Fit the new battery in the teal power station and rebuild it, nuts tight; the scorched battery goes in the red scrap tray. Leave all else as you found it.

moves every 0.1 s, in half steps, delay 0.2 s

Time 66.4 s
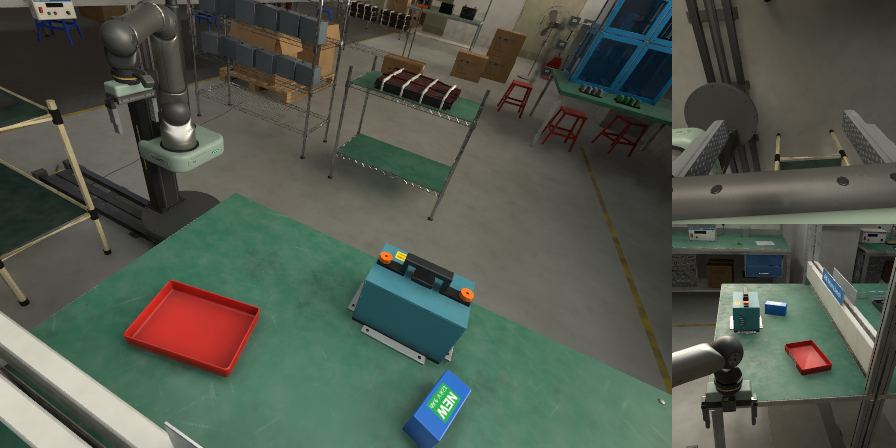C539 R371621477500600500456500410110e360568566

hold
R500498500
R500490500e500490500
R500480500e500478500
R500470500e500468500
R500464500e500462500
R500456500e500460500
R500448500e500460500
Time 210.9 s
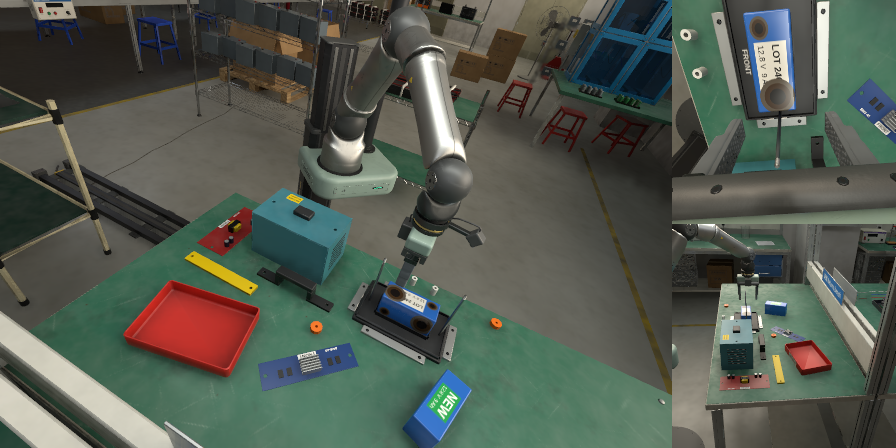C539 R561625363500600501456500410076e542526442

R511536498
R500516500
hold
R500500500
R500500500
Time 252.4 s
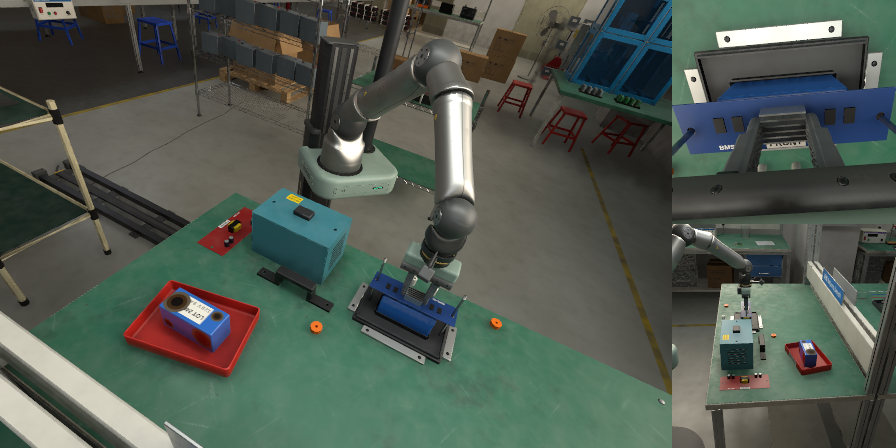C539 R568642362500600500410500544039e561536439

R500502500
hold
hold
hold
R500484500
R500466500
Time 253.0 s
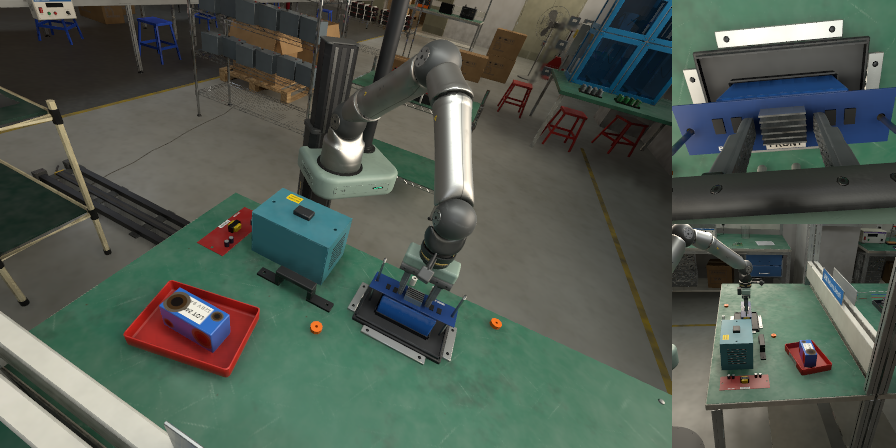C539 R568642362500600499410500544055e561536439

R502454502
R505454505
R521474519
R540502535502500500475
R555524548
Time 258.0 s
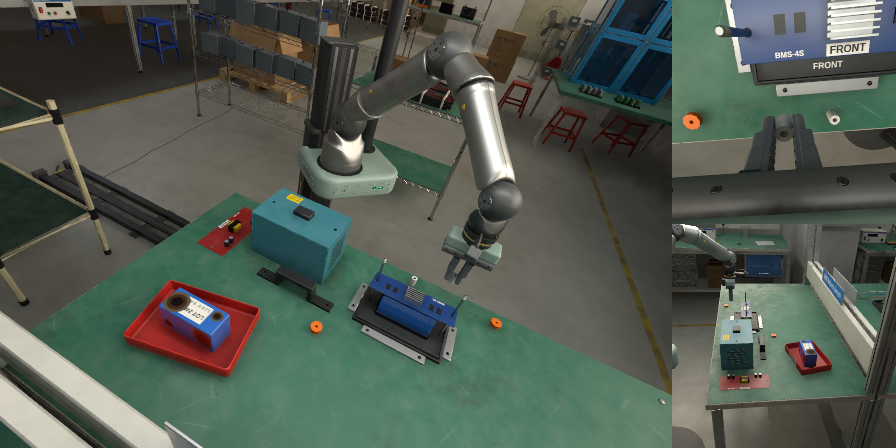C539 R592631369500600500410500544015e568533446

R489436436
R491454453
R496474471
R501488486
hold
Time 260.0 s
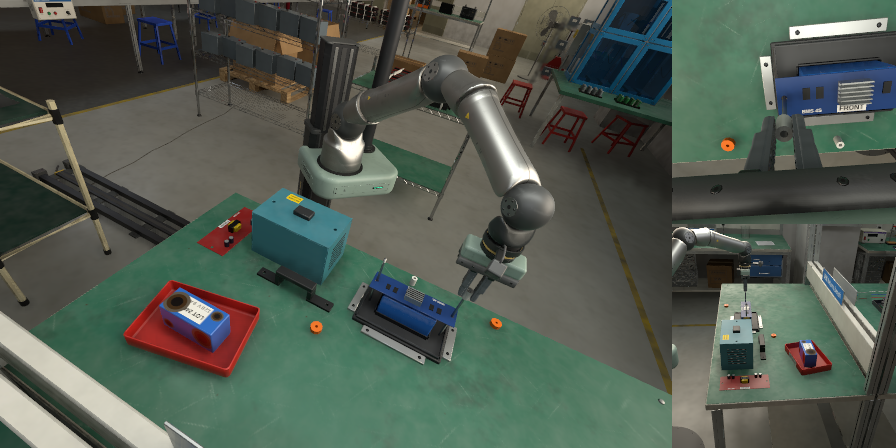C539 R589626352500600500410500544015e568543436

R500552500
R500544500
R500530502
R500518500
R500506500
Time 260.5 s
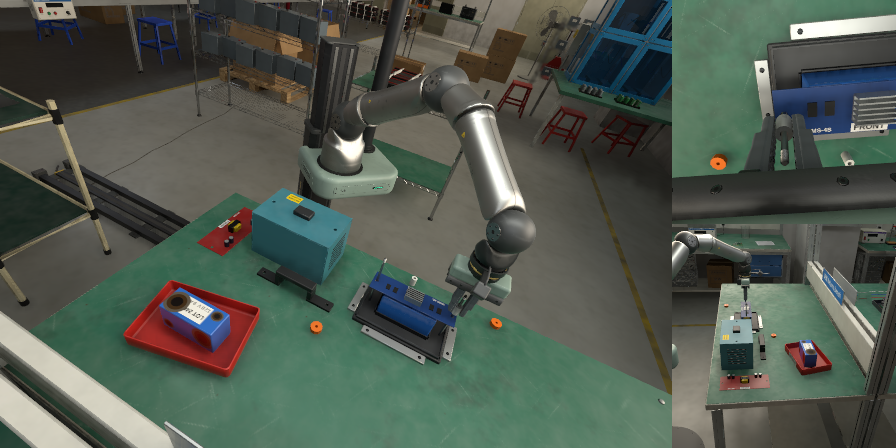C539 R589639352500600500410500544015e569547433

R500502500500500500515
hold
hold
hold
hold
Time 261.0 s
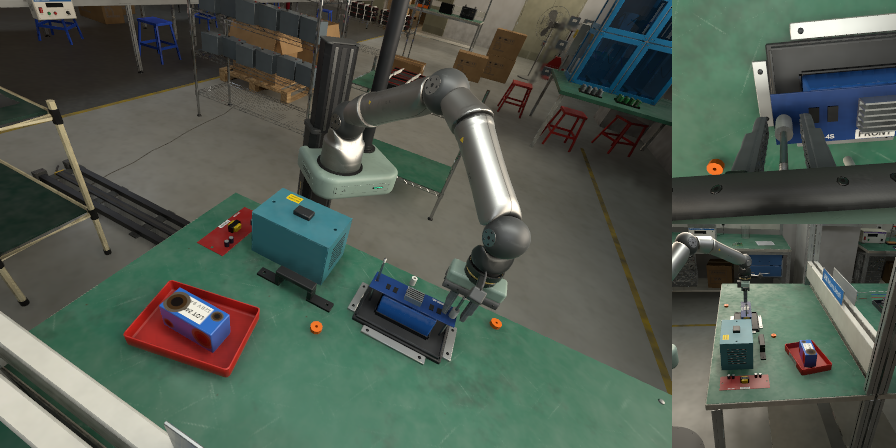C539 R589641352500600500410500544030e569548433

hold
R500480500
R500458500
R500434500
R500422500
R500420500
R500432502
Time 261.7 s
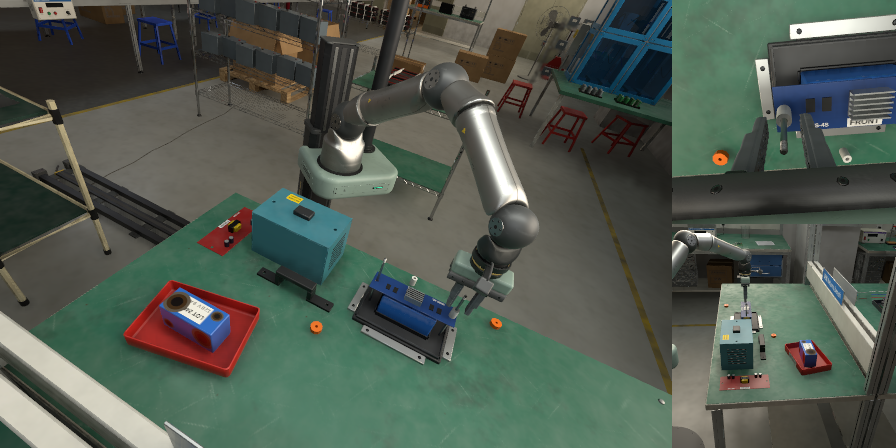C539 R589630352500600500410500544030e568543436

R497462516
R493496533
R490530555
R487556571
R483566578
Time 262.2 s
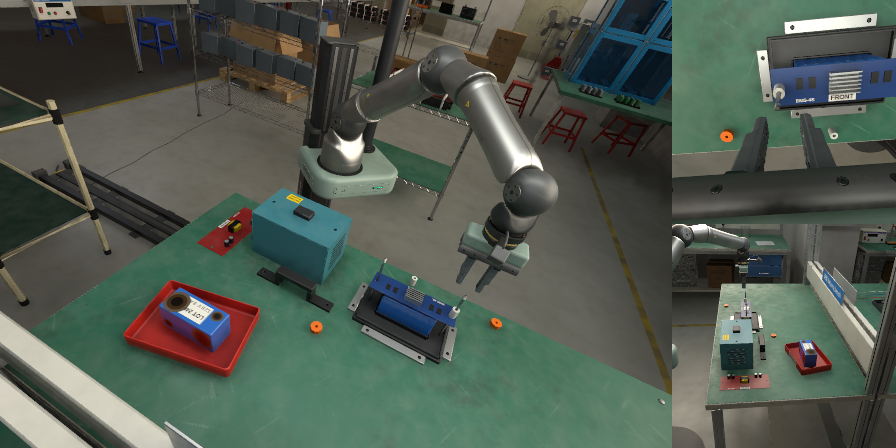C539 R588619356500600500410500544030e566537440

R483568578
R485568579
R486570577
R487566573e508490520
R488558567e507494516
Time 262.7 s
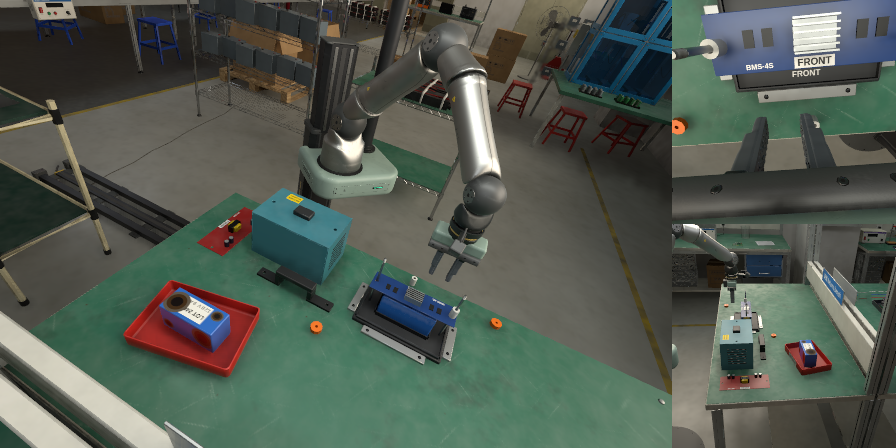C539 R584636376500600500410500544030e566528451

R490542549e502496509
R494526529e502500502
R497512514e502500500
Re502500500
hold
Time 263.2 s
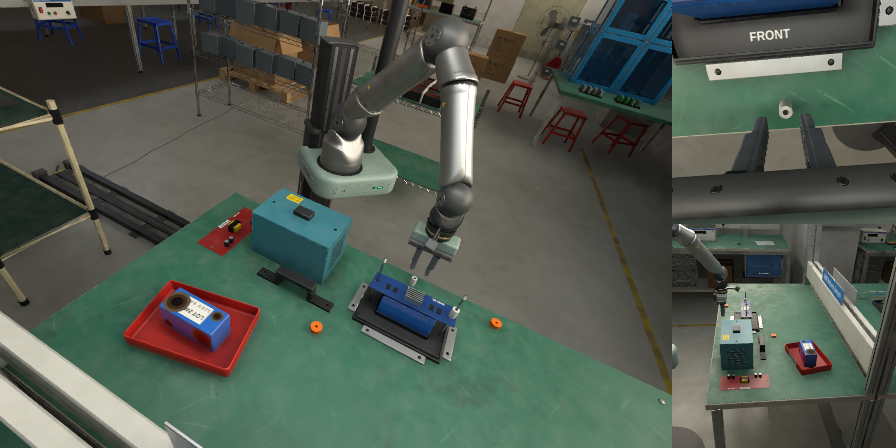C539 R581650392500600500410500544030e567527454

hold
R500516498
R500534498
R502546500
R502548500
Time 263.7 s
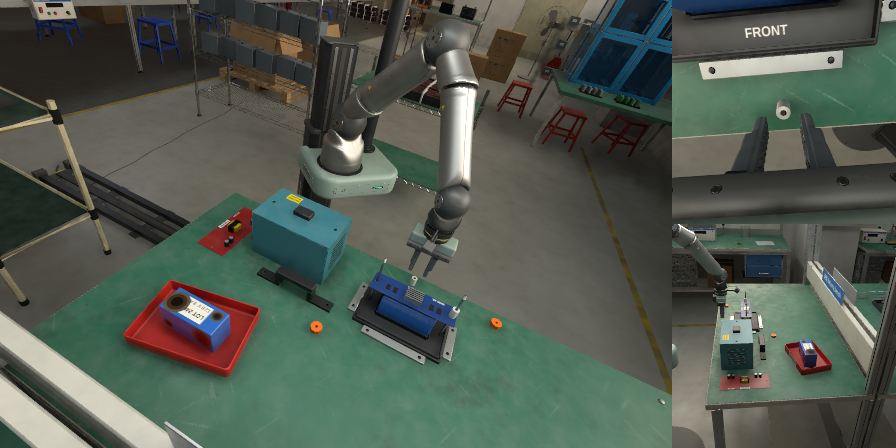C539 R580654392500600500410500544030e568529452

R502538500
R498524500
R498510500
R500504500
hold
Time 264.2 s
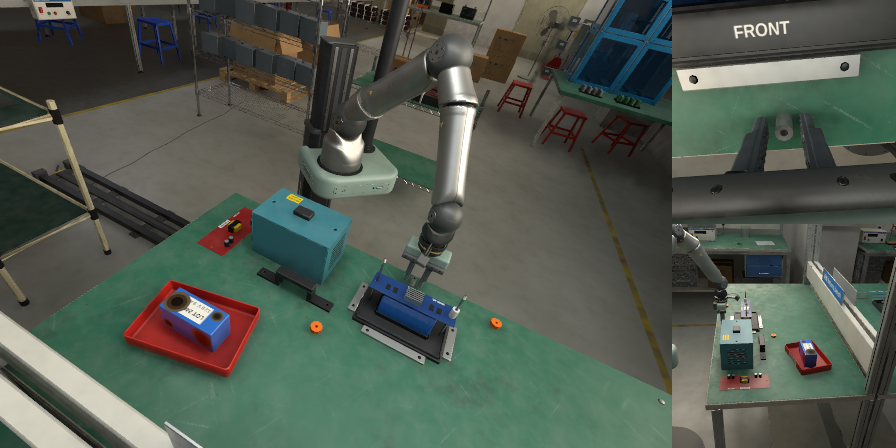C539 R580663392500600500410500544030e570533447

hold
R500500500500500500470
hold
hold
hold
R500496500
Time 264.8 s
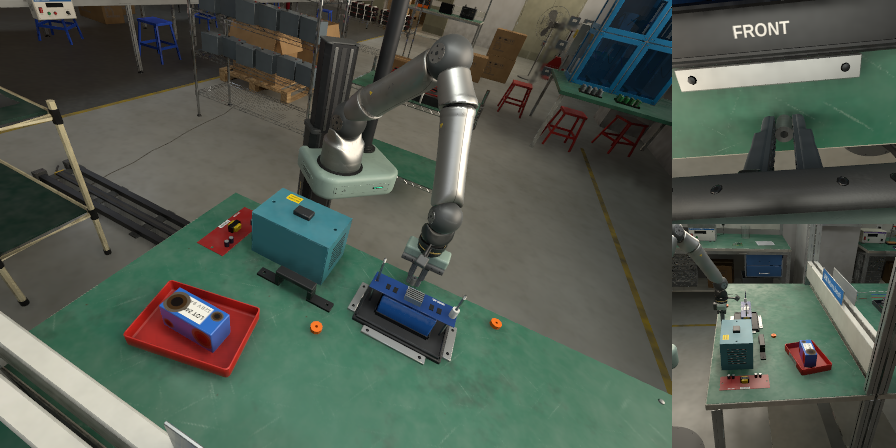C539 R581663392500600500410500544015e570533447

R500482500
R500470500
R500468500
R500472500
R500482500
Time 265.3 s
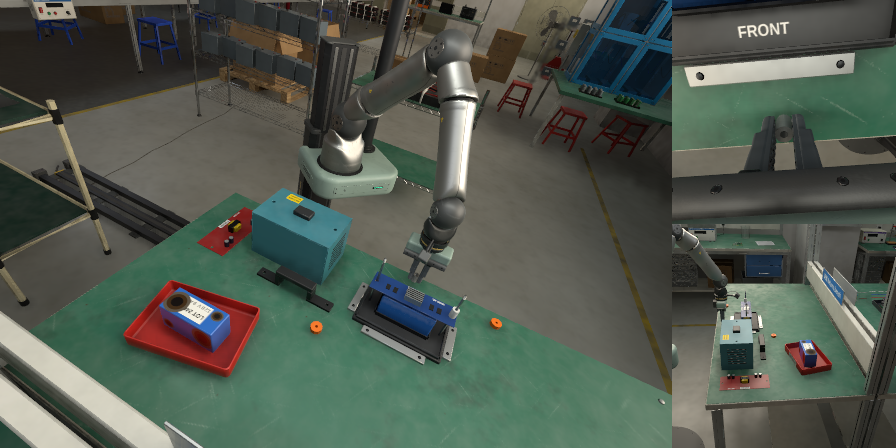C539 R581658392500600500410500544015e569530450

hold
hold
hold
R498486498
R493468494
R478446487
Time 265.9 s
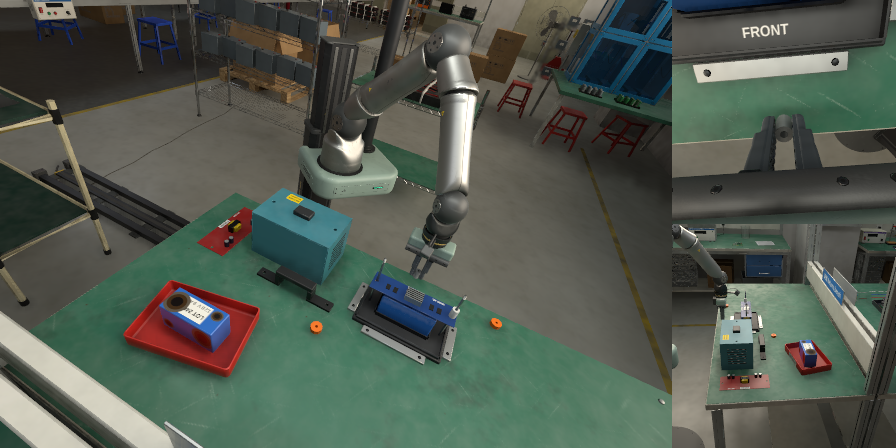C539 R581655392500600500410500544015e568529451

R462432478
R449428471
R444432466
R440436465
R440436463
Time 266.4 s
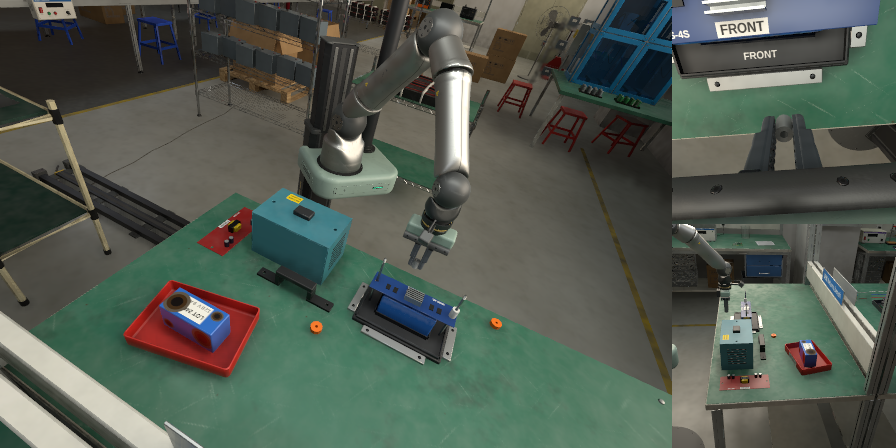C539 R571638386500600500410500544015e559522456

R438438462
R440438465
R443442468
R451450471
R466466478
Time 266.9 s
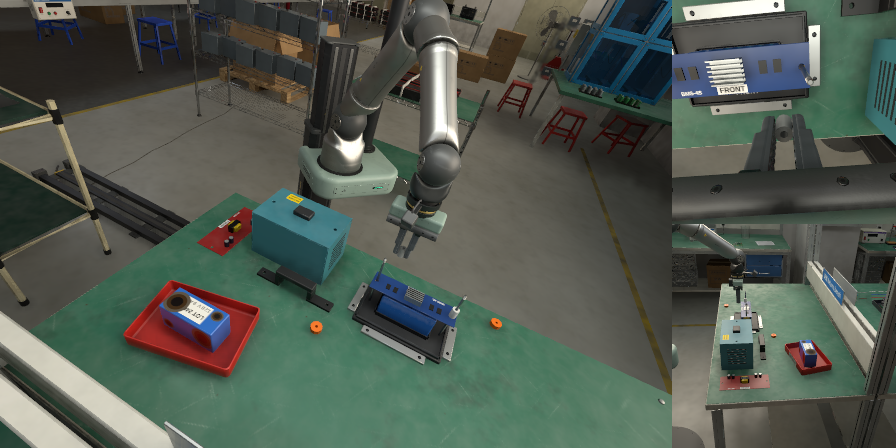C539 R556622377500600500410500544015e552519456

R480478488
R491490494
hold
hold
R500518500
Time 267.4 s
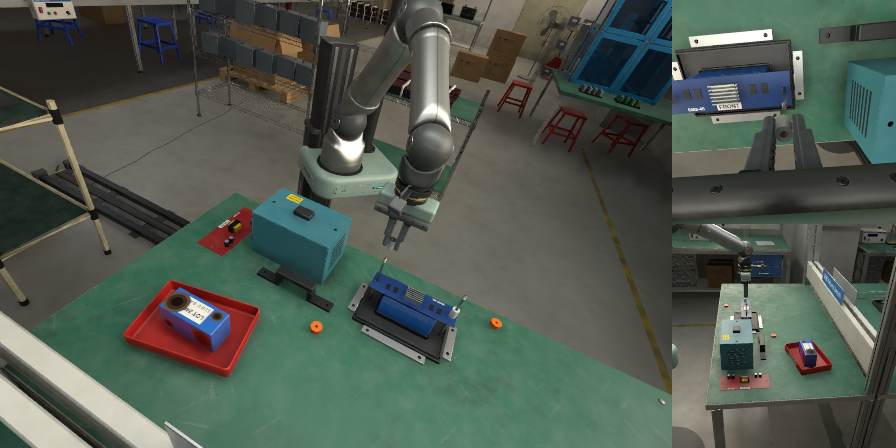C539 R548613372500600500410500544015e548518455

R500534500
R500536498498500498500
R500530500
R500524502500500500500
R500518500
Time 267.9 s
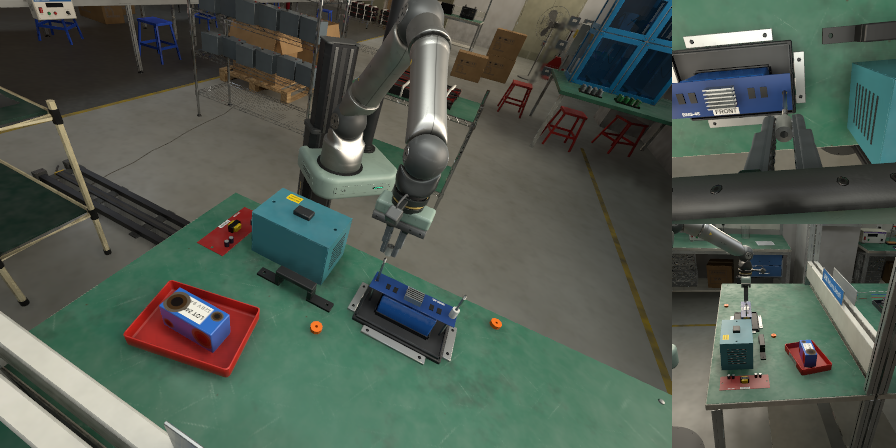C539 R548620372501600499410501544015e549520452

hold
R500502500
hold
hold
R500516500
R500534500
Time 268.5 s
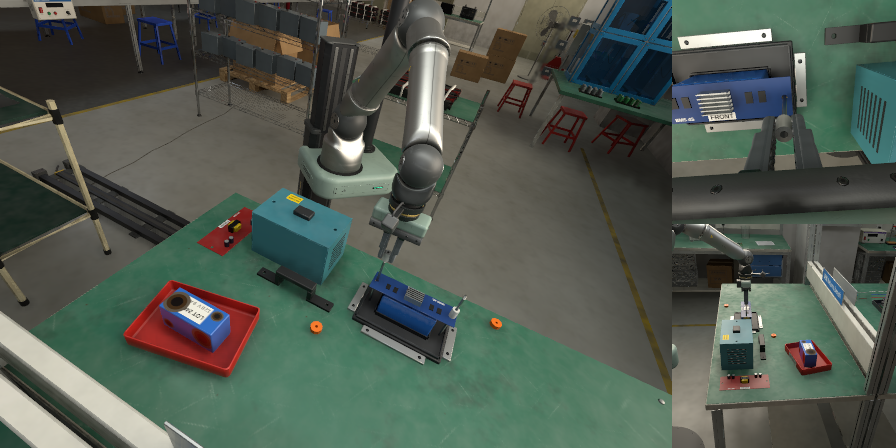C539 R548623372501600500410501544015e549521452

R500550500
R500556500
R500552500
R500542500
R500530500
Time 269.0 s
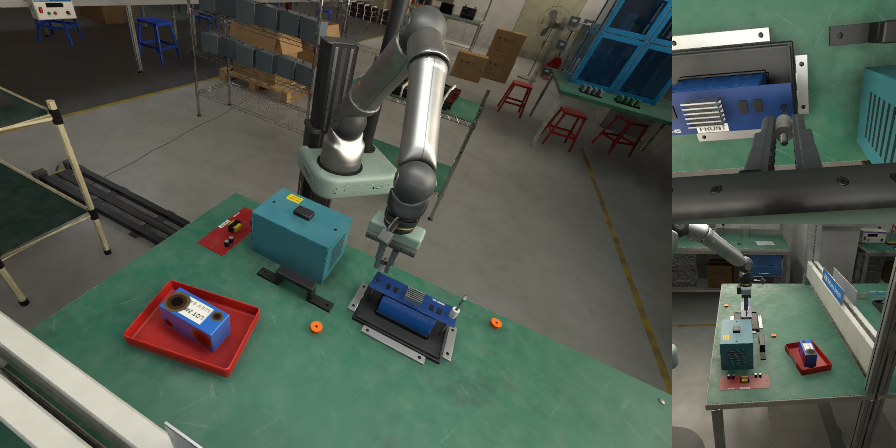C539 R548635372500600500410500544015e551525446

R500518500
R500508500
R500502500500500500515
hold
hold
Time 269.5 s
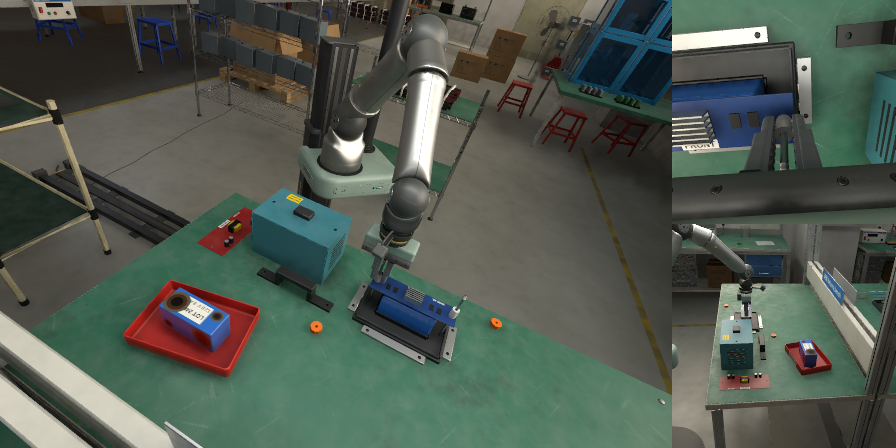C539 R548641372501600500410501544015e551527444

hold
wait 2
R500480500
R500458500
R500434500e500478531
R500420500
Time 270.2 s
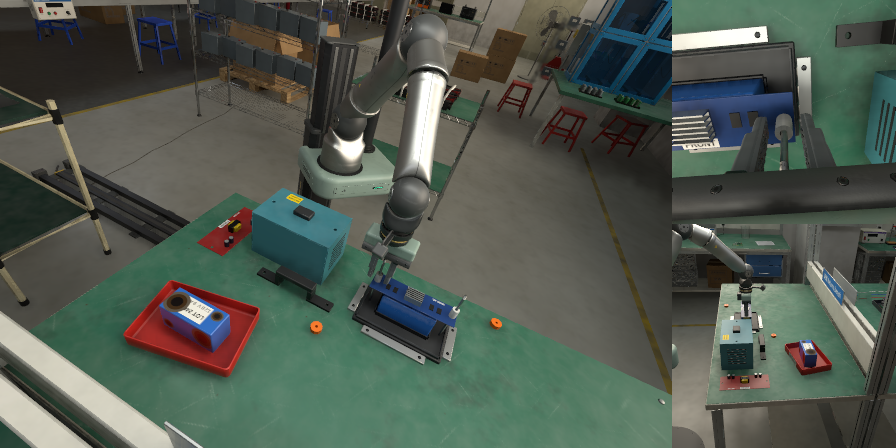C539 R548639372501600500410501544030e551526445

R502412500
R496414501
R484422509500492500500
R467436520500484500525
R444460531500474500500
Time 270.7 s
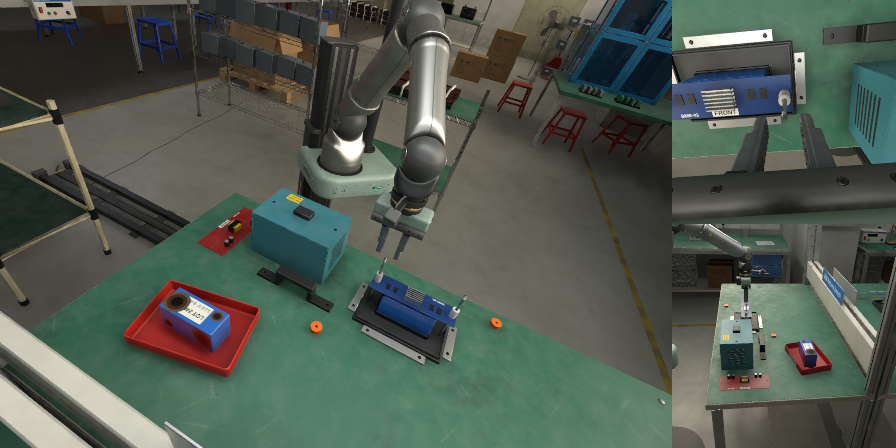C539 R548617372501600499410501544030e549519454

R428486540502466500500
R423502543500464500500
R421512545500462500500
R421518545500462500500
R421522545502464502500
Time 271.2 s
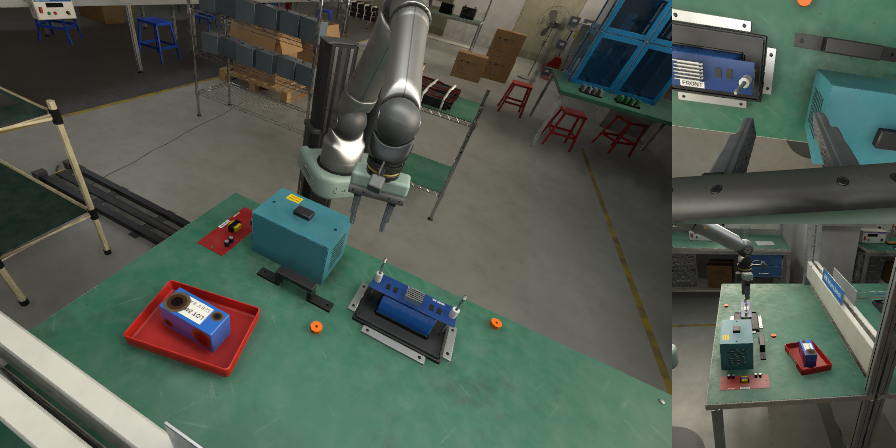C539 R530608382501600499401501515055e537512465

R423522545502464502500
R423522543500464500500
R421522545500464500500
R421520545500462500500
R421520543500462500500
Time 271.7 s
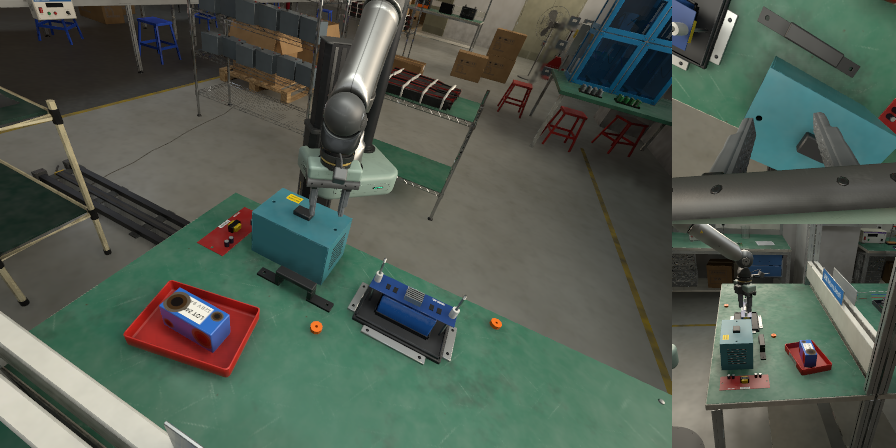C539 R510614393501600500401501483055e530510469

R421522543500464502500
R423522545500464502500
R423522545502462500500
R421524545502462500500
R421528543500464500500
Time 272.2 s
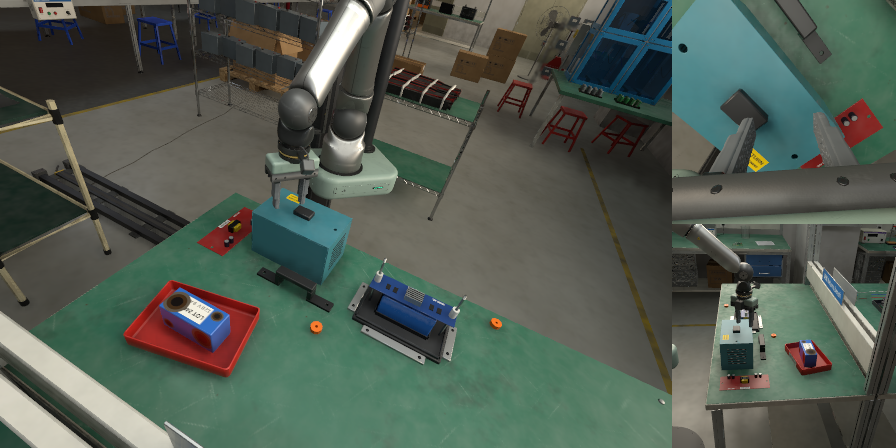C539 R485620407501600500415500447055e521509470

R423532543500464502500
R423540543500462502500
R425552544500464500500
R430564540500466500500
R444574531500474502500
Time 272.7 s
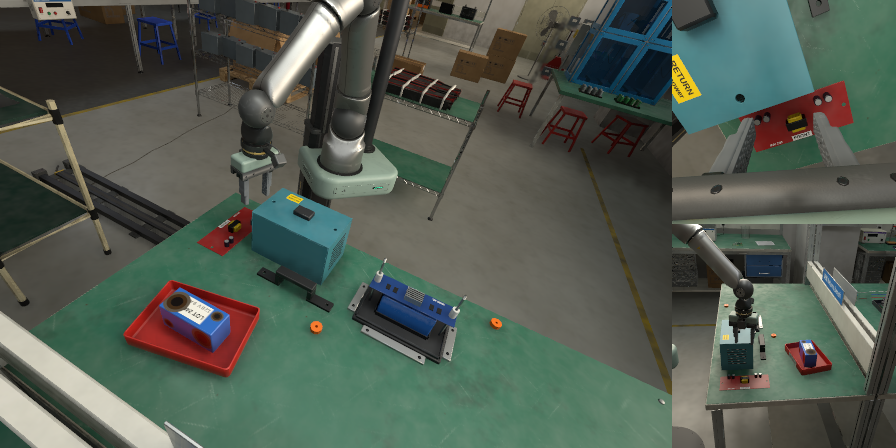C539 R463630419500600500440500420055e511512464

R461576522500482502500
R479560512500490500500
R493538505500496500500
R498516500
R500504500
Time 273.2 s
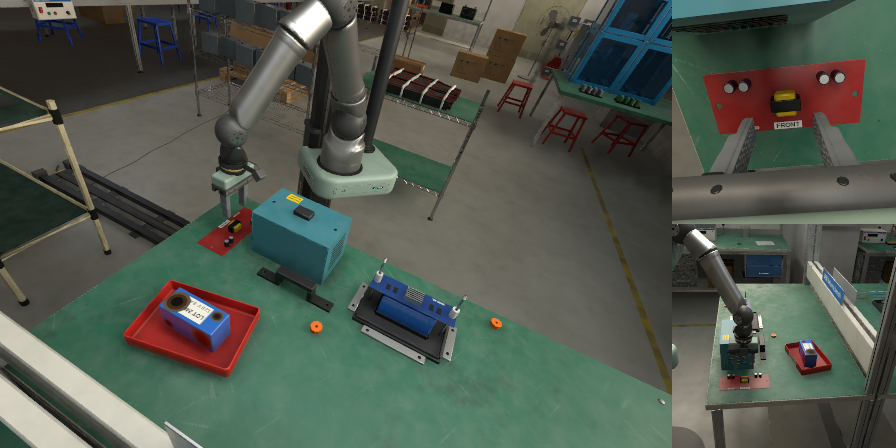C539 R452648425500600501455501411055e499520456

hold
hold
hold
hold
R500518498e497510485
R498538498
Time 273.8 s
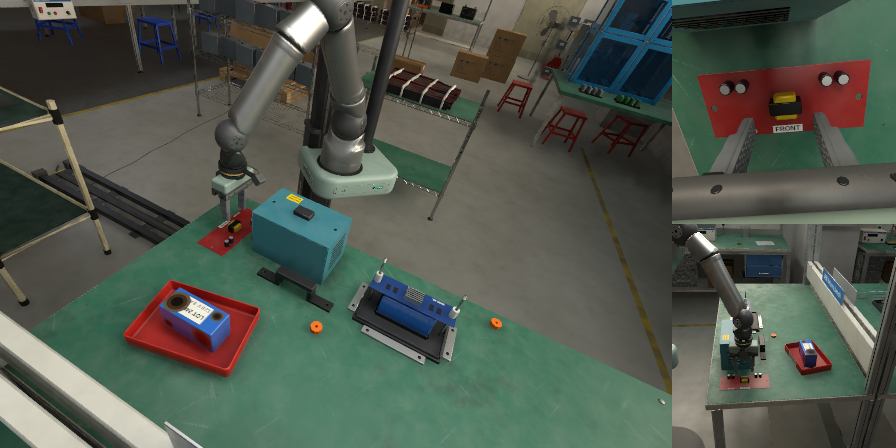C539 R452650425500600500455500410055e499520456

R498550498
R498552500
R500544500
R500528500
R500512500
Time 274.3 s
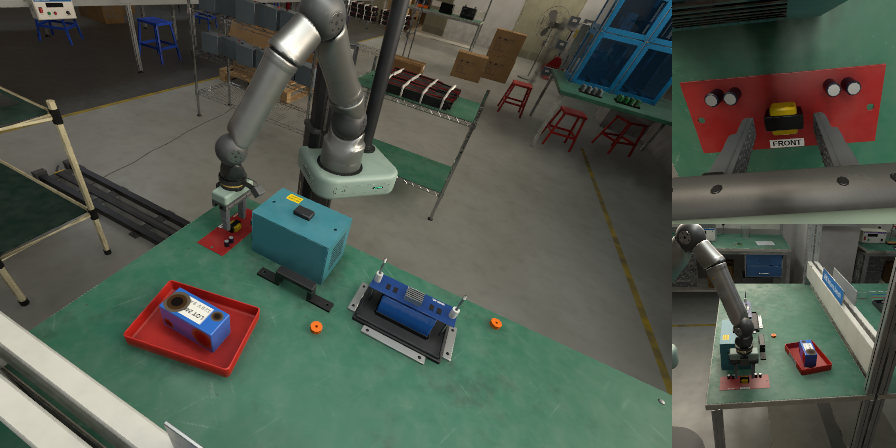C539 R452660425500600501455501410055e494525450

hold
hold
R502498500500500500460
R502500500500500500460
R500500500500500500460
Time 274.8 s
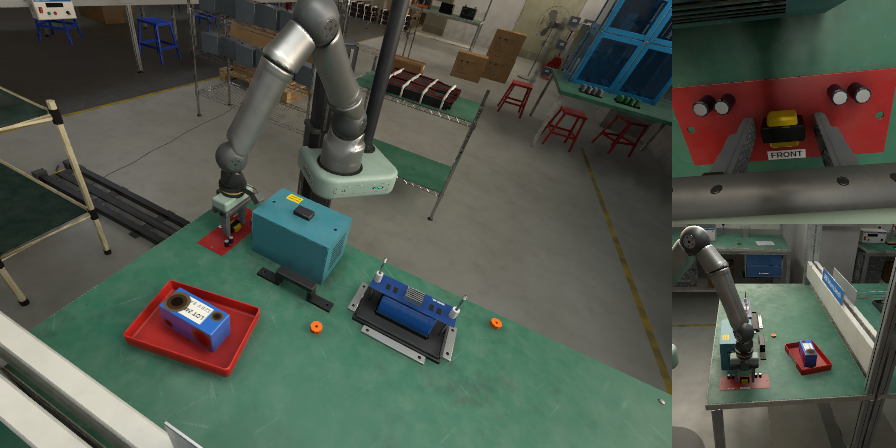C539 R452663425500600501455500410055e492527448

R500500500500500500490
R500498500500500500490
R500484500500500500490
R498468500
R500466500
R500470500
